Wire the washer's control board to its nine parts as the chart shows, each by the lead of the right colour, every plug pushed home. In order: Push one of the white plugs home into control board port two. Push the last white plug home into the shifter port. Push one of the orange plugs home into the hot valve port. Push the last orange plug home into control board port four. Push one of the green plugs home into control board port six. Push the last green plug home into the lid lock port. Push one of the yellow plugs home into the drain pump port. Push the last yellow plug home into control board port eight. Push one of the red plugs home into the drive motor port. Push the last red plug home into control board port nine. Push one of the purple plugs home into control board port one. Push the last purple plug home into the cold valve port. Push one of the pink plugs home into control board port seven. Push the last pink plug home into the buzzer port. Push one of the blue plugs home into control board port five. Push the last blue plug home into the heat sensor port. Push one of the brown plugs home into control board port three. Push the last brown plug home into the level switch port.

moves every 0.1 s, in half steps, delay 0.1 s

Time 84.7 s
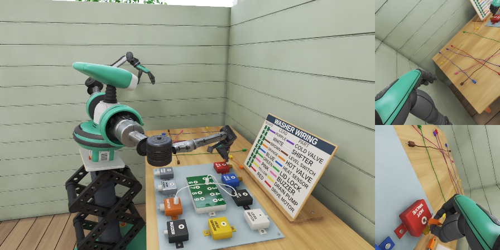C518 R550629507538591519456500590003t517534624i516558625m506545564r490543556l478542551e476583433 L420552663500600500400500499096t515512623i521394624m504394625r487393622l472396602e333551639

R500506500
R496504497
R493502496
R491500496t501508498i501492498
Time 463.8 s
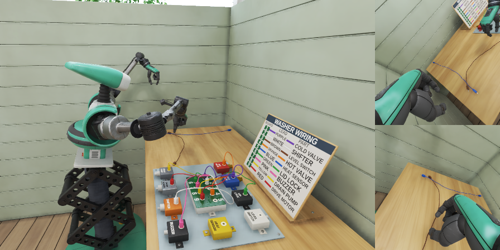C518 R481606561477597501511501599015t515526624i515569625m506543574r490540566l478539560e470564455 L438552660500600500402500520016t515475624i516432625m507457574r490460565l479461560e359566662

R494494640503502515500e544490625
R494496640503502515500e535500630 Le496498499
R494496640505502517500e522504629
R496496640505502515500e511508635
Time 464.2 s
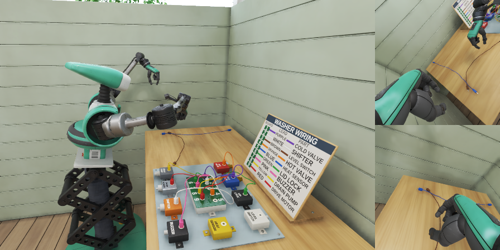C518 R479604589466594503511501599015t515526624i515569625m506543574r490540566l478539560e477563480 L438552660500600500402500520016t515475624i516432625m507457574r490460565l479461560e359565661

R494498638505502515500e500516637
R494496638505502515500e486520636
R493496631503502515500e472522637
R496498620503502513500e461524631
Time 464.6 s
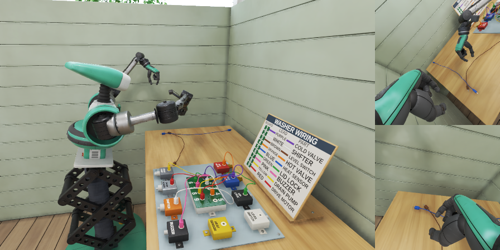C518 R477603616455589504512501599015t515526624i515569625m506543575r490540566l478539560e475566508 L438552660500600500402500520016t515475624i516432625m507457574r490460565l479461560e359565661

R495498593504502511500
R497500563
R500500531502502502500
hold
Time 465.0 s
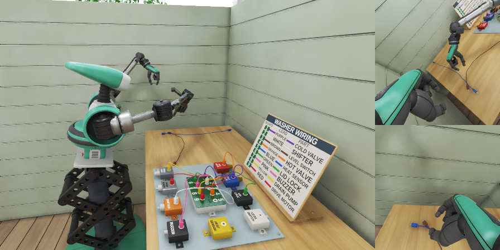C518 R476603630450587505512501599015t515526624i515569625m506543575r490540566l478539560e468569525 L438552660500600500402500520016t515475624i516432625m507457574r490460565l479461560e359565661

R502500500
hold
hold
B502498505
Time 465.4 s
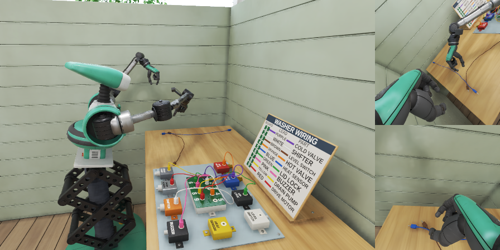C518 R476603630450587506512501599015t515526624i515569625m506543574r490540566l478539560e468570525 L438552660500600500402500520016t515475624i516432625m507457574r490460565l479461560e359565661

B506491520
B511482538
B515476550
B516476552
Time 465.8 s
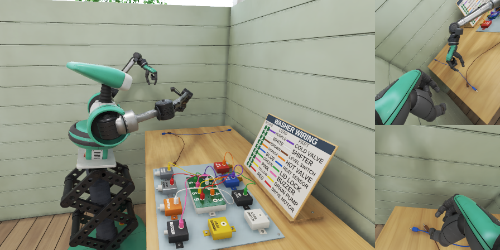C518 R472603635450587501504501600015t515526624i515569625m506543575r490540566l478539560e474570529 L431552661500600500401500511016t515475624i516432625m507457574r490460565l479461560e353565655

B514480544
B508488528
hold
hold
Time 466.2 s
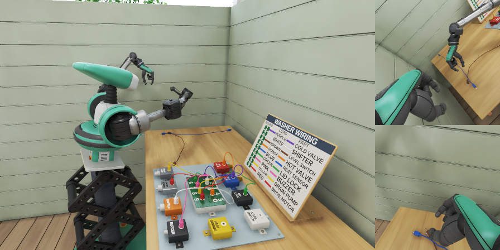C518 R469603639450586497495501600015t515526624i515569625m506543574r490540566l478539560e479570534 L427552662500600500400500502016t515475624i516432625m507457574r490460565l479461560e348565649

hold
hold
hold
hold
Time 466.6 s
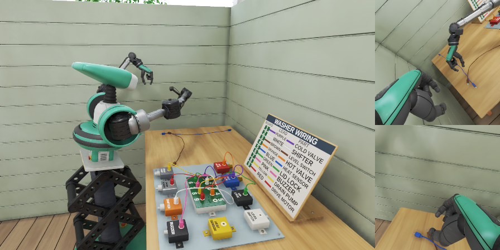C518 R469603639450587497495500600015t515526624i515569625m506543574r490540566l478539560e479570534 L426552662500600500400500502016t515475624i516432625m507457574r490460565l479461560e348565649

hold
hold
hold
hold
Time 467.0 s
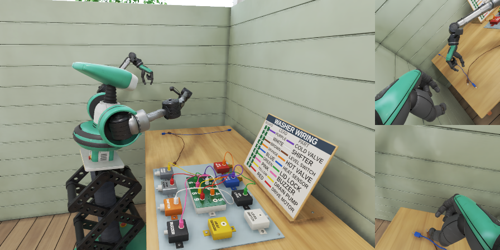C518 R469603639450587497495501600015t515526624i515569625m506543574r490540566l478539560e479570534 L426552662500600500400500502016t515475624i516432625m507457574r490460565l479461560e348565650

R498510500
R496524499
R494546499
R495562497
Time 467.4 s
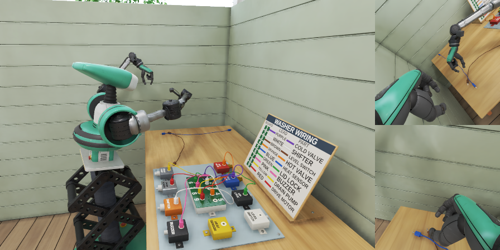C518 R468607639450587497495501600015t515526624i515569625m506543574r490540566l478539560e480572534 L426552662500600500400500502016t515475624i516432625m507457574r490460565l479461560e348565650

R491578496
R490582498e507536493
R488580498e505534495
R490572498e502538492
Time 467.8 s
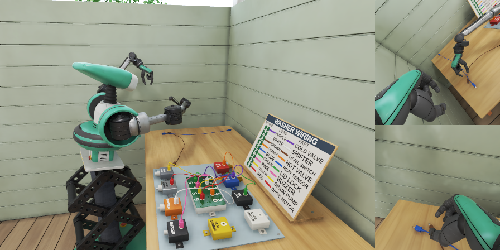C518 R466623638450586497495500600015t515526624i515569625m506543574r490540566l478539560e482579533 L426552662500600500400500502016t515475624i516432625m507457574r490460565l479461560e348565650

R493556496e501536496
R494536499e498528498
R498516500
R498504500
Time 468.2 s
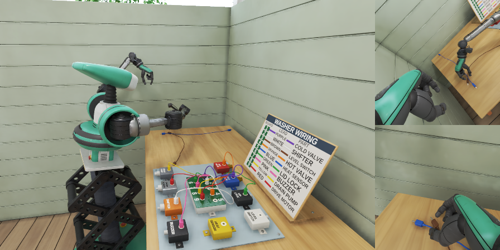C518 R465632638450586497495500600015t515526624i515569625m506543575r490540566l478539560e482585532 L426552662500600500400500502016t515475624i516432625m507457574r490460565l479461560e348565649

hold
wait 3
R492504500
R484510501502498500500
R469520500502496500500
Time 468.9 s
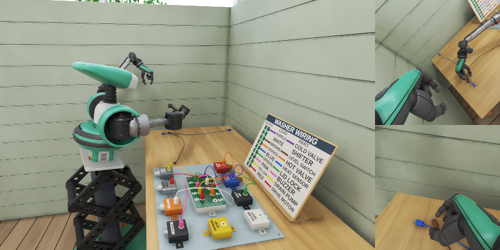C518 R464632638450587497495500600015t515526624i515569625m506543574r490540566l478539560e482586532 L426552662500600500400500502016t515475624i516432625m507457574r490460565l479461560e348565650

R461526500500494500500
R457532499500494500500
R463532501
R476530499500498500500
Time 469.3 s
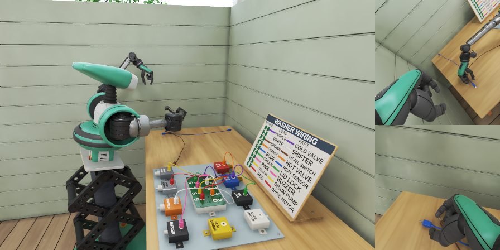C518 R457638638450586496491500600015t515526624i515569625m506543574r490540566l478539560e481589532 L426552662500600500400500502016t515475624i516432625m507457574r490460565l479461560e348565650

R486524499500498500500
R494520499
R496512499
R500504500
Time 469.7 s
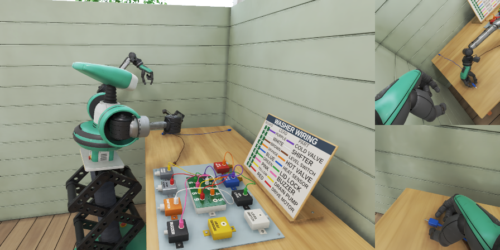C518 R454643638450586495490500600015t515526624i515569625m506543575r490540566l478539560e480591533 L426552662500600500400500502016t515475624i516432625m507457574r490460565l479461560e348565650

R500502500
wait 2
R498500498t500503500i500497500
R498498498500498500500
R498496498t500503500i500497500
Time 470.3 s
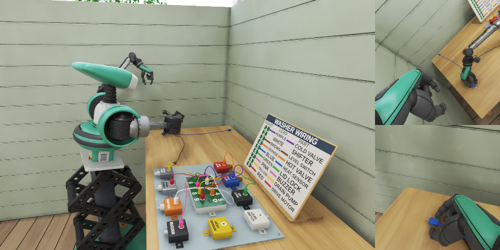C518 R454643638450586495490500599013t515527624i515567625m506543574r490540566l478539560e480591533 L426552662500600500400500502016t515475624i516432625m507457574r490460565l479461560e348565650

Rt500503500i500496500
Rt500503500
Rt500503500i500496500
Rt499503500i500496500
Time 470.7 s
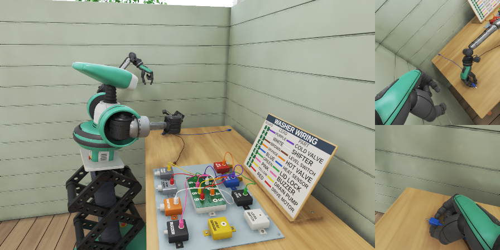C518 R454643638450586495489500599007t515531624i515563625m506543575r490540566l478539560e480591533 L426552662500600500400500502016t515475624i516432625m507457574r490460565l479461560e348565649

Rt499503500i500496500
Rt500503500i501496500
Rt500504500i500496500
Rt500502499i500498499
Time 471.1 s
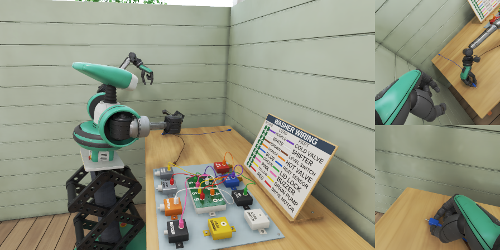C518 R454643638450586495489500599004t515533624i516560626m506543575r490540566l478539560e480591533 L426552662500600500400500502016t515475624i516432625m507457574r490460565l479461560e348565650

Rt501508497i501492497m500500498r500500498l501501498
Rt502514495i503486494m500500497r500500497
Rt502516495i503485494l501501497
Rm500500497r500500497
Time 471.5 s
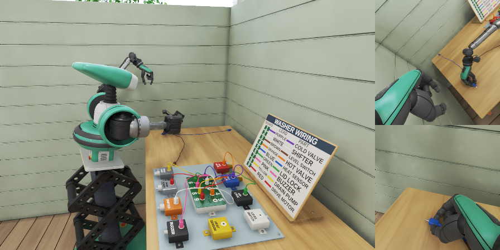C518 R454643638450586495489500599001t515534624i517558625m506543572r490540564l479540557e480591533 L426552662500600500400500502016t515475624i516432625m507457574r490460565l479461560e348565650

R500498498m500500497r500500497l500500498
Rm500500497l500500498
Rm500500497r500500497l500500498
hold
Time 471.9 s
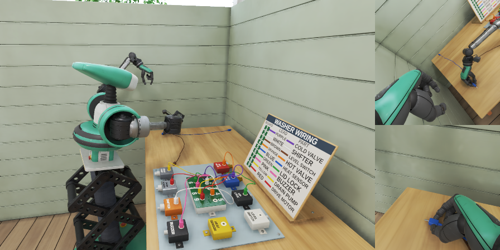C518 R454642637450586495489500599001t515534624i517558625m507544568r490540560l479540555e480591533 L426552662500600500400500502016t515475624i516432625m507457574r490460565l479461560e348565650

R498496500500500498500m500500497r500501497l500501498
R498488500
R501472494501500496500m500500497r500501498l500501498
R504454482501500494500
R514438464500502492500m500501498r500501498l500501498
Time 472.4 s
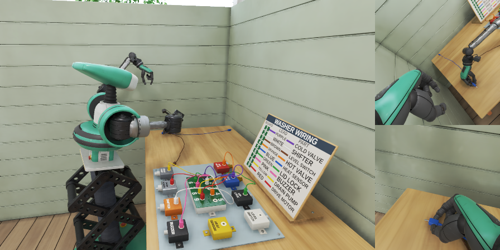C518 R454639637452588495490500599001t515535624i517558625m507544565r490541558l478541552e483588531 L426552662500600500400500502016t515475624i516432625m507457574r490460565l479461560e348565650

R524432442500504492500
R539438418500508492500
R551452400500512492500
R559466392500516490500
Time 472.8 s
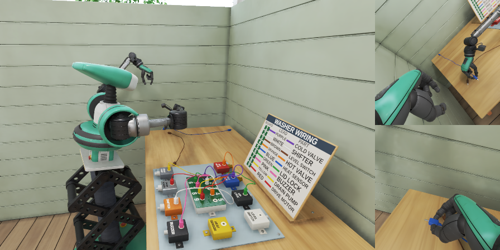C518 R460627624458591498494500600002t515535624i517558625m507545564r490542556l478542551e493578514 L426552662500600500400500502016t515475624i516432625m507457574r490460565l479461560e348565649

R564476387500518488500e534460374
R565480385498520487500e522462374
R567480383498520487500e510466373
R565482385497520487500t503515495m500500499r499501500
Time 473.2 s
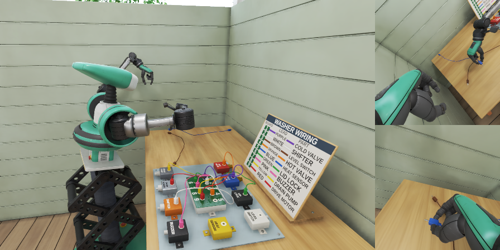C518 R473622602466594504508499600002t515535624i517558625m507545564r490542556l478542551e498571488 L426552662500600500400500502016t515475624i516432625m507457574r490460565l479461560e348565650

R566482385497520487500
R566484385494520489500
R569484383494520489500e472494388
R567482383495520487500e463494392
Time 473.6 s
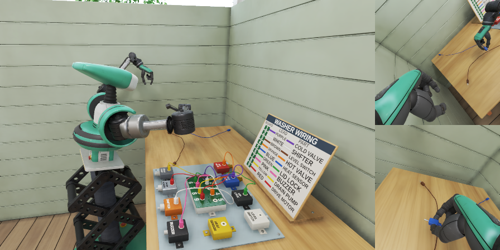C518 R487619579475597506522499598002t515535624i517558625m507545563r490543556l478542551e495569464 L426552662500600500400500502016t515475624i516432625m507457574r490460565l479461560e348565650

R566482385495520487500
R566482385495520487500
R566484385494520489500
R566484385492522488500
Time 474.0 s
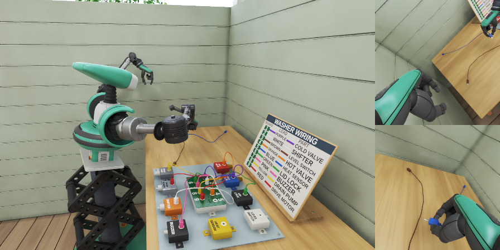C518 R501615556485599507536499593002t515535624i517558625m507545563r490543556l478542551e485571444 L426552662500600500400500502016t515475624i516432625m507457574r490460565l479461560e348565650

R568482385492522488500
R569484383492520488500
R569484383492520488500
R569484383490520488500
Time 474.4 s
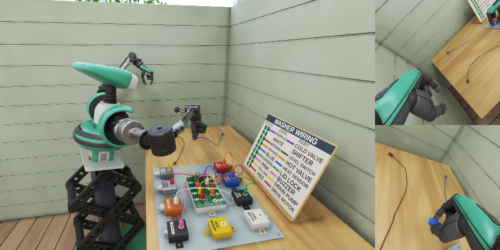C518 R515612534494600505549499587002t515535624i517558625m507545563r490543556l478542551e474576431 L426552662500600500400500502016t515475624i516432625m507457574r490460565l479461560e348565650

R566482385490522490500
R566484385490522490500
R568484385490522490500
R568484385490520490500t504515495i501486495
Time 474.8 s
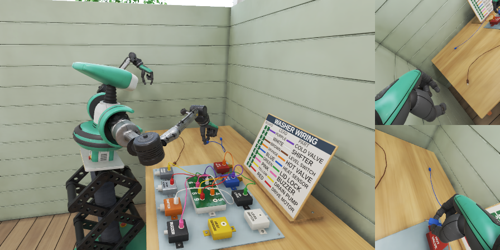C518 R529609511502600500561499579002t515535624i517558625m507545563r490543556l478542551e465579424 L426552662500600500400500502016t515475624i516432625m507457574r490460565l479461560e348565650

R566484387490520490500e478516487 Le500500502
R566484387488520489500
R566482389488522489500
R564488389487522491500
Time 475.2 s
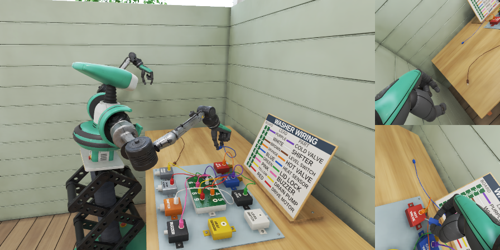C518 R543605488508599492571499570002t517535624i516558625m507545563r490543556l478542551e461582422 L426552662500600500400500502016t515475624i516432625m507457574r490460565l479461560e348565650

R560490386488524489500
R546498387484528489500
R523510390480534488500
R490522400476540487500e455526483
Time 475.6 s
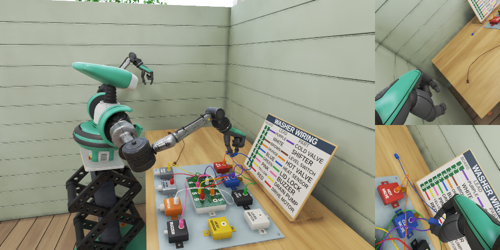C518 R554604465513597481583500556002t517535624i516558625m507545563r490543556l478542551e458582420 L426552662500600500400500502016t515475624i516432625m507457574r490460565l479461560e348565650

R455534409474544487500t501515495e435536477
R429542416472544488500
R415546419471544492500
R413552427471542494500
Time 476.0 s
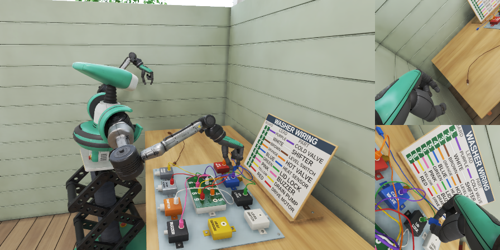C518 R545611445512591461596500529002t517535624i516559625m507545563r490543556l478542551e443589415 L426552662500600500400500502016t515475624i516432625m507457574r490460565l479461560e348565650

R421552435474540497500e433512490
R441552451480532498500e453506492
R462552468485520501500e470502496
R479544483492510500500e484498497
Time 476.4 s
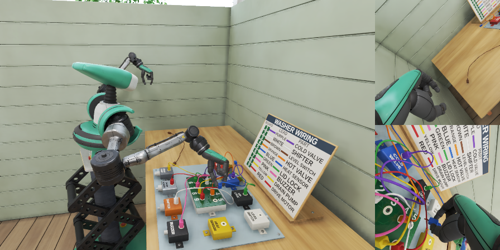C518 R531621432503583445600499505002t517535624i516559625m507545563r490543556l478542551e432590413 L426552662500600500400500502016t515475624i516432625m507457574r490460565l479461560e348566650

R491532494t500514495e494502499
R496518499t500515495i503484494
R500510502500500502500
hold
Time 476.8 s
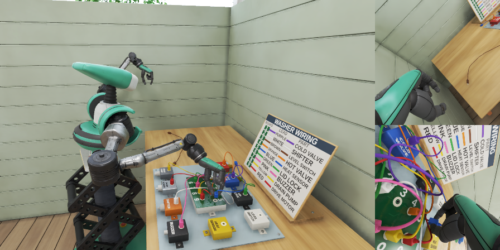C518 R529627431502582443600499502002t516535624i516558625m507545563r490543556l478542551e431590413 L426552662500600500400500502016t515475624i516432625m507457574r490460565l479461560e348565650

hold
hold
hold
hold
R498496500502490498500
